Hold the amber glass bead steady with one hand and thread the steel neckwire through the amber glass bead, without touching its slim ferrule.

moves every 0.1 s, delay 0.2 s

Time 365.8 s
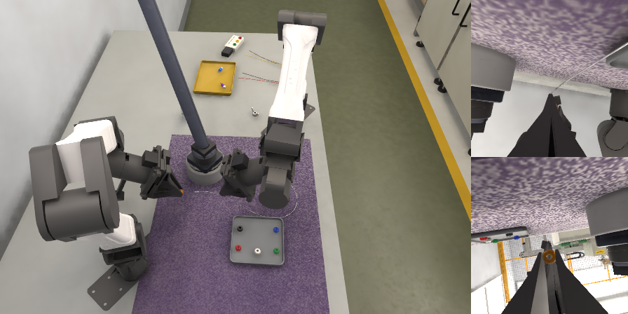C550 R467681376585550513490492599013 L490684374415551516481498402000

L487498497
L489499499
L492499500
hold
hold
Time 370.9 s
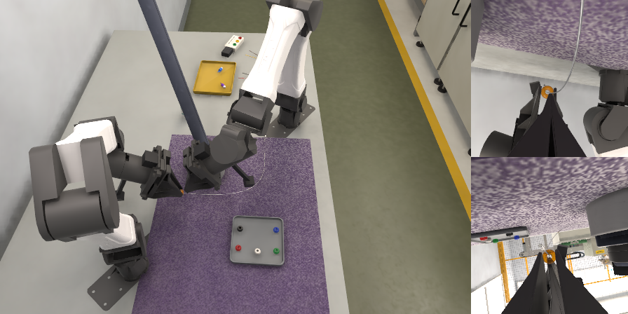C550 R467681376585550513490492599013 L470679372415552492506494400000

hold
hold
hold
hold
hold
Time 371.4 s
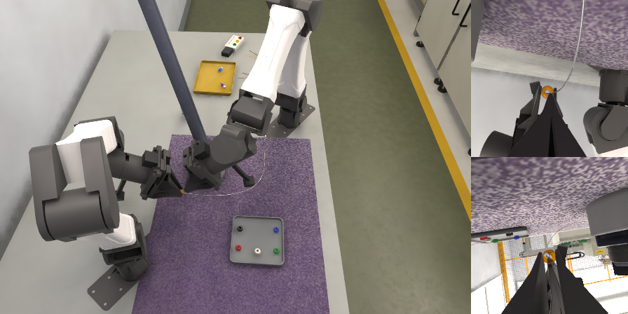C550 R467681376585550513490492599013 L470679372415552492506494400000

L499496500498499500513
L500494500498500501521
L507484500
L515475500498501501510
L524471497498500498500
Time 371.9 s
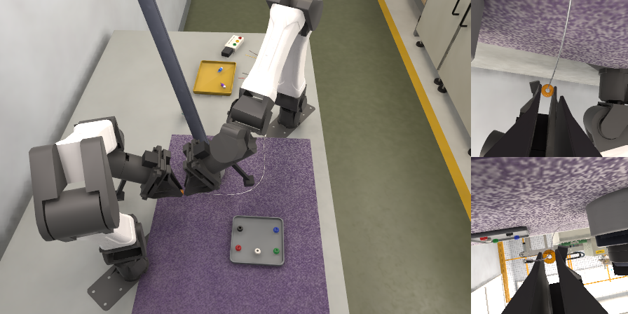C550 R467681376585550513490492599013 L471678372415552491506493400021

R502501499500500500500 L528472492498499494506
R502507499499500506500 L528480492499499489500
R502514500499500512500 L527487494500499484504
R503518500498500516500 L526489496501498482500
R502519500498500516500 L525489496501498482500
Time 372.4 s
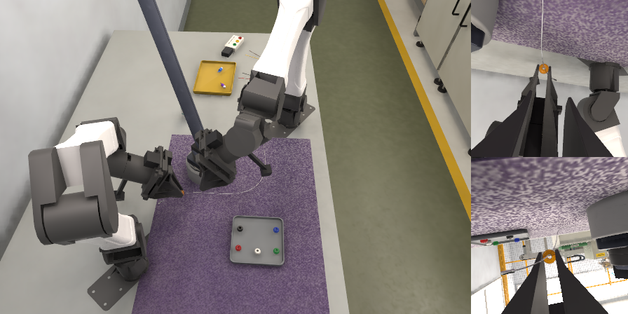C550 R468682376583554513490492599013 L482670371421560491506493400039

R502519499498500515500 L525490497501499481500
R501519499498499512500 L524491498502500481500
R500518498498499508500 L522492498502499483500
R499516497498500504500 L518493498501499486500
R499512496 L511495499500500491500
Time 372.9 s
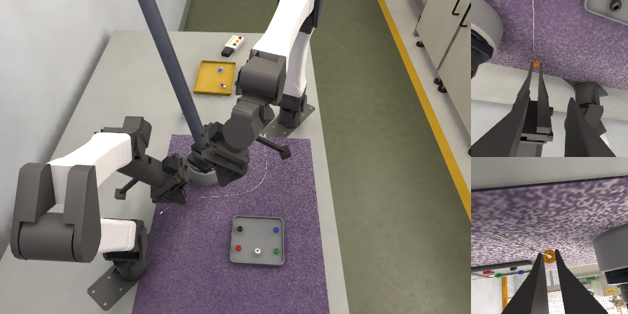C550 R469690377569571511492492599013 L493666371441580491505493400040

hold
hold
hold
hold
R500504499499500501500
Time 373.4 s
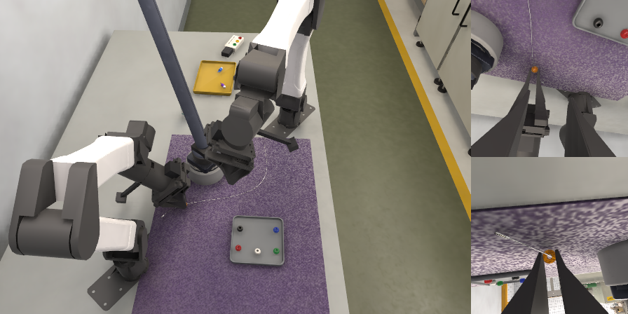C550 R468693376568572511492493599013 L497664371449586491506493400040

R500505499
hold
hold
hold
R500501500501501500513
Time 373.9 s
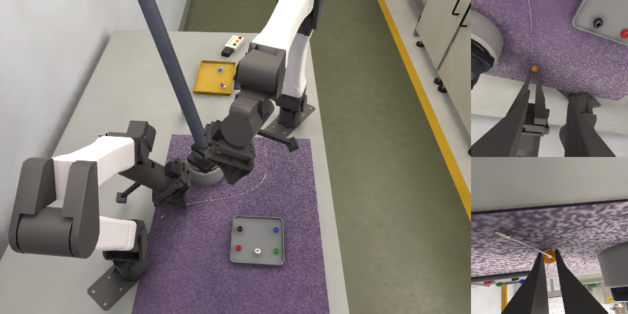C550 R469693376568572510492494599013 L497664371449586491506493400040

R501497501503501499520
R499484502
R496470501502501500509
R486461501501500506500
R478460500501499512503
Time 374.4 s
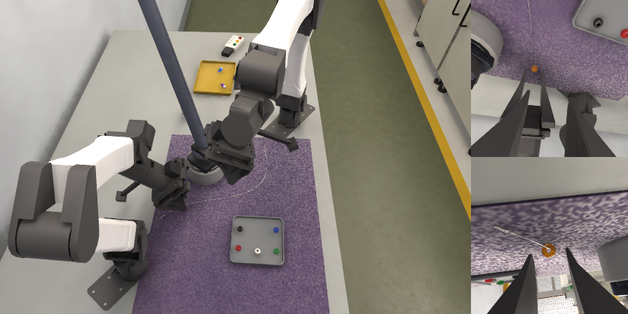C550 R468691376568572511492492599042 L497664371449586491506493400040

R475464498500499516500
R478468496499500516500
R481475496498500513500
R485481497498501510500
R491489498498501506500
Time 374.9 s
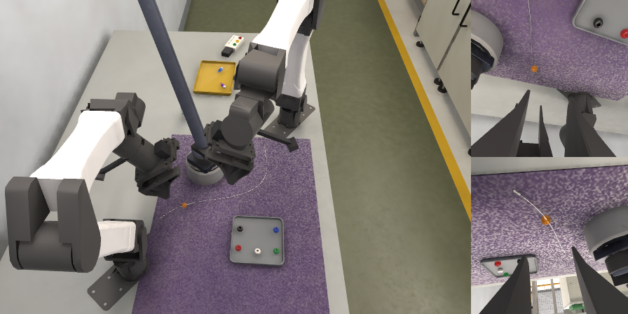C550 R459675375553584511492492599045 L497664371449586491506493400040

hold
hold
hold
hold
hold
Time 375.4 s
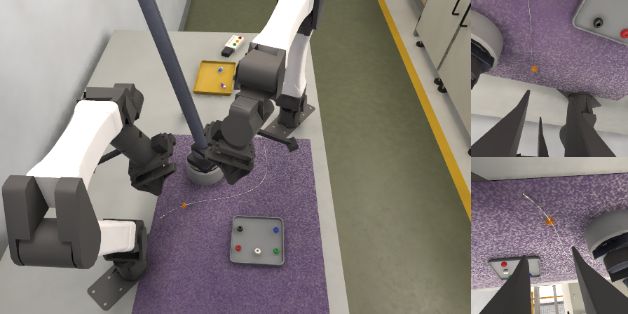C550 R456672374548587509493493600045 L497664371449586491506493400040

hold
hold
hold
hold
hold
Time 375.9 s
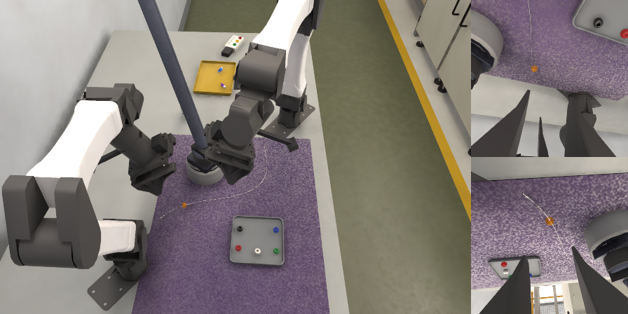C550 R456672374548587509493493600045 L497664371449586491506493400040

hold
hold
hold
hold
hold
hold
hold
hold
hold
hold
hold
L500500499
done
